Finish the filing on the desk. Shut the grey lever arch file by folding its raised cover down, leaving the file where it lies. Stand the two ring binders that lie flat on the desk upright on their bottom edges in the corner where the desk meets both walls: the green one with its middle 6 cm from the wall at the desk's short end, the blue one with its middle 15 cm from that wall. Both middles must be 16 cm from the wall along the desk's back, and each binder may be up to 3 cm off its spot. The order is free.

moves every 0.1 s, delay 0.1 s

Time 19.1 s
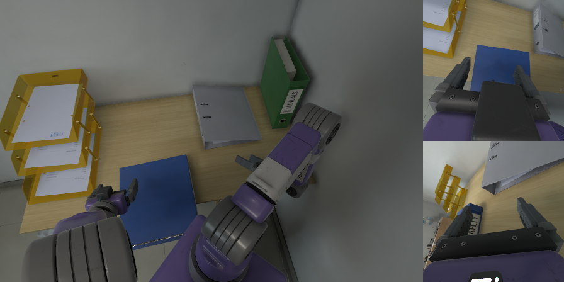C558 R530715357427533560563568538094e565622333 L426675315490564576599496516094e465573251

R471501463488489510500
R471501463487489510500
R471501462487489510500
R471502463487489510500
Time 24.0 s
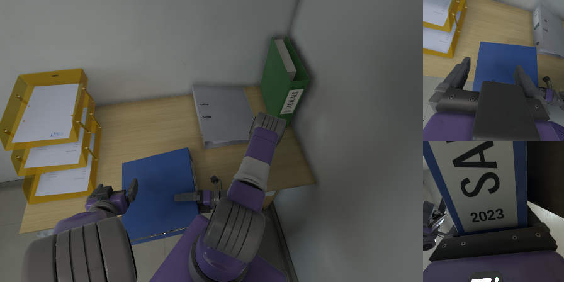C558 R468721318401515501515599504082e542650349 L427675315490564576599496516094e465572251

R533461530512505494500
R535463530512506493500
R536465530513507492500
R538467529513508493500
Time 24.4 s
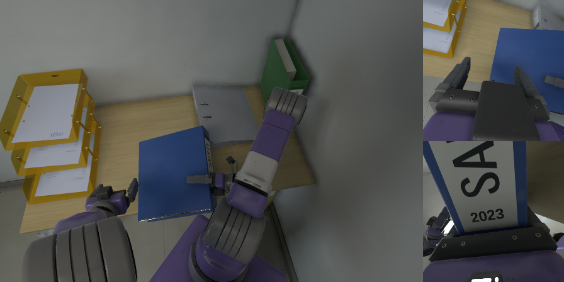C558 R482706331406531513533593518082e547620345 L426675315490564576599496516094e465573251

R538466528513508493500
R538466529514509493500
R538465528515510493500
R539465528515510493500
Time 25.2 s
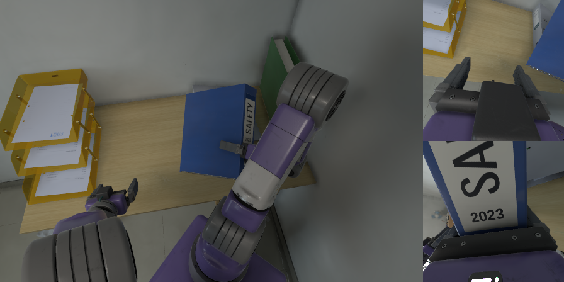C558 R516679355428545553566568532082e544580321 L426675315490564576599496516094e465572251

R535471525515512494500
R535476526516512494500
R533480527516512495500
R532487528516511494500
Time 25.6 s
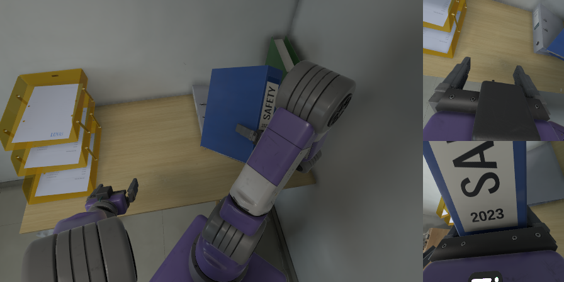C558 R531669366446541573579553529082e541574313 L426675315490564576599496516094e465573251

R531494530516510493500
R531503532516509492500
R529510532517508492500
R527516531518507491500
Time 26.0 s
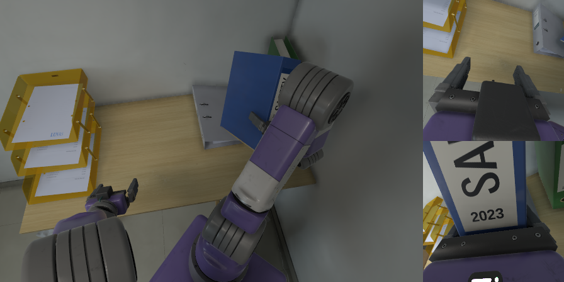C558 R545669380463532587590537525082e543578318 L426675315490564576599496516094e465572251

R526518529518507491500
R525518525517507490500
R523517520517507490500e520543519
R521513516517507491500
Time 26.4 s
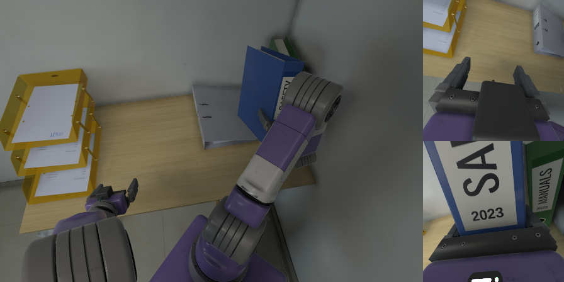C558 R557678392477517596597516520082e550593329 L426675315490564576599496516094e465572250

R520509511515507492500
R514504506512506494500
R507500502509504496500e501518509
R502497500
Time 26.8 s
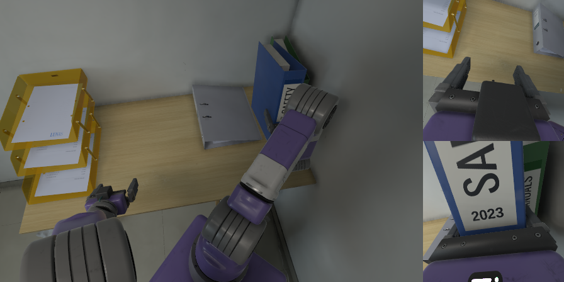C558 R564683396488504599599501512082e556606334 L426675315490564576599496516094e465572250

hold
hold
hold
R502505502
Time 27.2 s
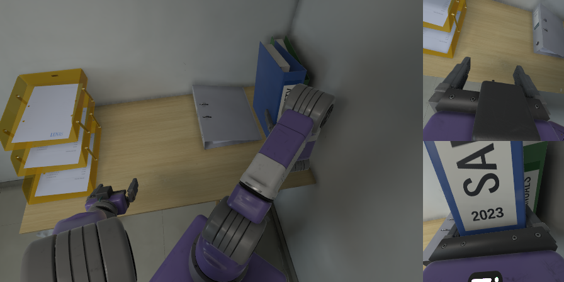C558 R565683396489504599599500511082e555607335 L426675315490564576599496516094e465572250

R504515504
R505522504
R505521505
R505521507504499500500
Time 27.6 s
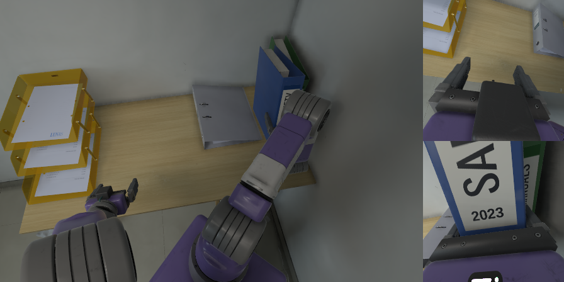C558 R566691398488504599599500512082e556614337 L426675315490564576599496516094e465572250

R506522511504498500500
R507524513504497501500
R506526514503496501500
R504529513
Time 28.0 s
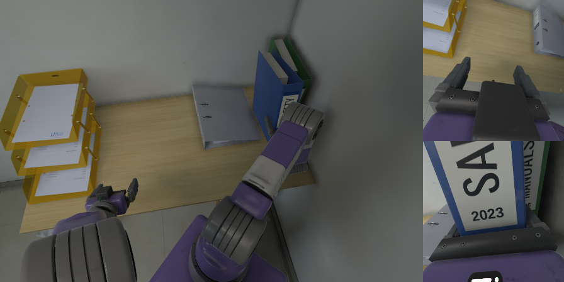C558 R569701403483498599599500517082e559628340 L426675315490564576599496516094e465572251

R502526513497499500500
R500522511
R499519510
R499517509
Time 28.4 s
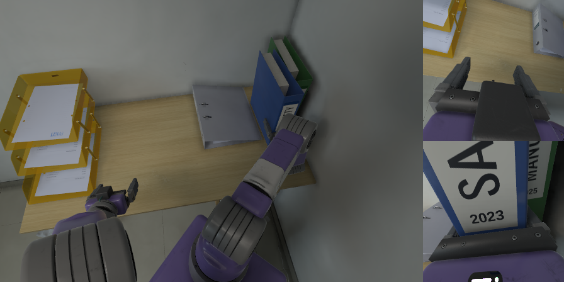C558 R570711408481498598598500519083e559640340 L426675315490564576599496516094e465572251

R499515508
R499509505
hold
hold
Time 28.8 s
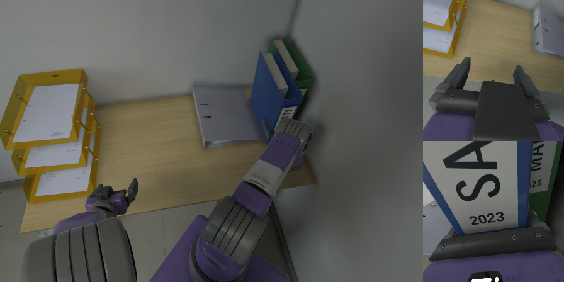C558 R570714411481499598598500519082e559645341 L427675315490564576599496516094e465572252

R499508501499500500510
R499508501499500500508
hold
hold
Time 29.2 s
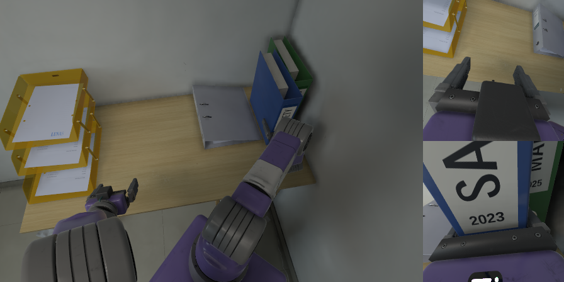C558 R570715411481499598598500519082e558645342 L427675315490564576599496516094e465573252

hold
hold
R501498497
R502499490e506498496
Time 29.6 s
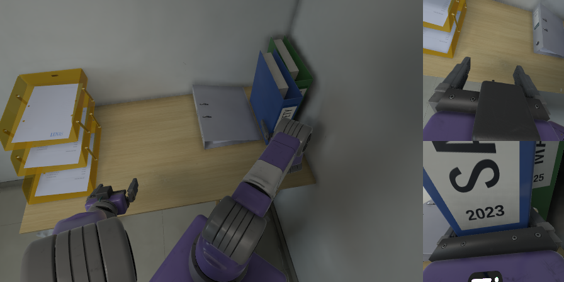C558 R569716410481500598598500519090e558646341 L426675315490564576599496516094e465572251

R504500482
R506500474
R506500468
R506500466
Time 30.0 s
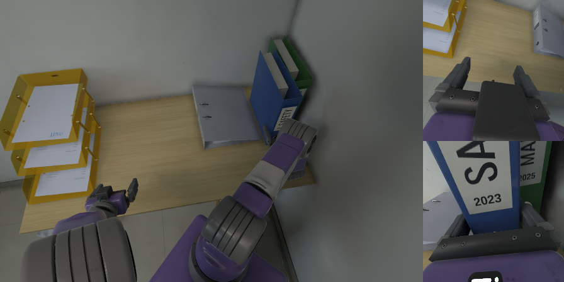C558 R571716401481500598598500519090e561645339 L426675315490564576599496516094e465572251

R506500469
R505500477
R503500484
R501500492
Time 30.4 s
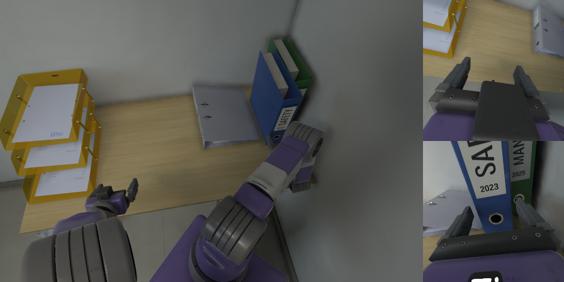C558 R573716389481500598598500519090e564644336 L426675315490564576599496516094e465572251

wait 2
R500500500500500500460
R500500500500500500460
R500500500500500500460
hold
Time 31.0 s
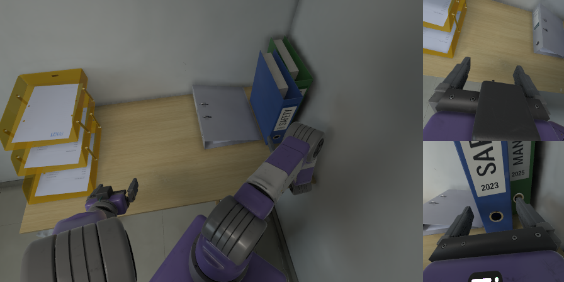C558 R574716388481500598598500519090e565644336 L426675315490564576599496516094e465572251

R500500500500500500460
hold
hold
hold
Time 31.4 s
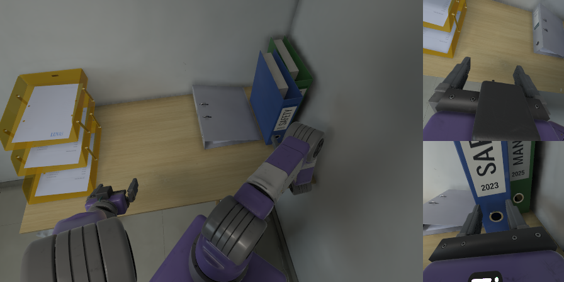C558 R574716388481500598598500519050e565644336 L426675315490564576599496516094e465572251

hold
hold
R500500502
R499500508
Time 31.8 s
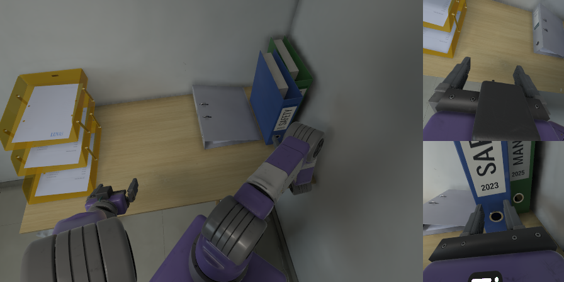C558 R574716388481500598598500519042e565644336 L426675315490564576599496516094e465572251

R497500516
R496500522
R495500526
R494500529
